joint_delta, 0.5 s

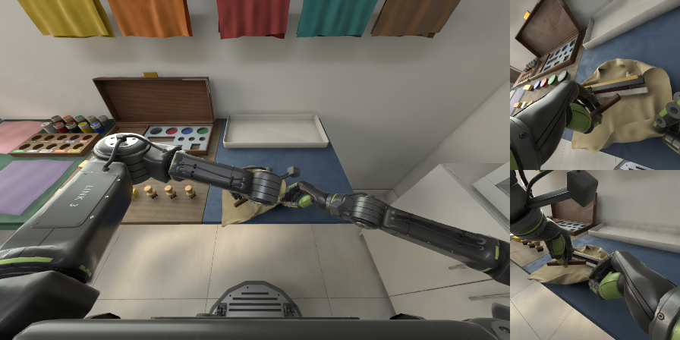R joints 35 67 -65 128 37 -20 70, 386 -100 843, -1 68 -73, 95 24 21, 0, tips 16 46 121, 21 58 125, 4 54 124, -12 52 121, -28 55 109. L joints 83 12 -101 113 50 -107 131, 412 18 835, 2 0 -100, -86 -51 -2, 9, tips 16 -37 123, 21 -62 125, 4 -61 124, -13 -59 121, -28 -59 110. Torso joints 362. Base. Head 0 49. Camera 100 -2 1328, 66 0 -75, 0 -100 0

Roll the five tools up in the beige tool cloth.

R506499485494481509515500t501508497i500492497m500499499r500500500l500500500 L541528484490486599378491t500495498i500505498m500500500r500500500l500500500 T505
